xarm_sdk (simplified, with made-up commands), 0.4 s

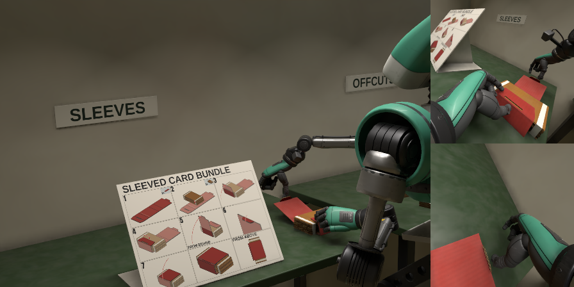R 676 -30 62, 4 4 -100, 79 61 5, 46, tips 15 5 122, 15 89 123, 6 44 74, -10 40 66, -22 39 59. L 418 -2 46, 80 -34 -49, -51 -81 -28, 23, tips 15 -20 124, 15 -72 126, 6 -44 74, -10 -40 66, -21 -39 59. Base. Camera -623 1305 634, 75 -63 -20, -65 -76 -4
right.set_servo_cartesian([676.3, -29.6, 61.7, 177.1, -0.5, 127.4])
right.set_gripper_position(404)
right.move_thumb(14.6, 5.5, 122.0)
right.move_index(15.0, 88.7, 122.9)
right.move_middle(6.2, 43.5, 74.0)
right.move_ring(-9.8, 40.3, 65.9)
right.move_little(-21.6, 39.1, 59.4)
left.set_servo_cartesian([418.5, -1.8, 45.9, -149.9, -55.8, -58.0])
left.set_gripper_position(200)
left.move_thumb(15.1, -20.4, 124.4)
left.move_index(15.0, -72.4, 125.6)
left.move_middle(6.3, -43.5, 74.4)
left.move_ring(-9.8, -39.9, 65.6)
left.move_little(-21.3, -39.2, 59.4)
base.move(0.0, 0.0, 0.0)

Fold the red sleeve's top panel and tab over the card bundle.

right.set_servo_cartesian([675.4, -30.6, 42.3, 177.3, -0.5, 127.6])
right.move_thumb(14.4, 5.4, 121.9)
right.move_index(15.0, 88.4, 122.9)
right.move_middle(6.2, 43.6, 73.8)
right.move_ring(-9.9, 40.3, 65.7)
right.move_little(-21.4, 39.1, 58.8)
left.set_servo_cartesian([418.8, -3.3, 32.1, -153.2, -55.0, -55.0])
left.set_gripper_position(69)
left.move_thumb(17.0, -22.6, 124.3)
left.move_index(13.0, -59.1, 122.3)
left.move_middle(6.2, -43.9, 74.3)
left.move_ring(-9.9, -39.7, 64.9)
left.move_little(-21.0, -39.3, 59.5)
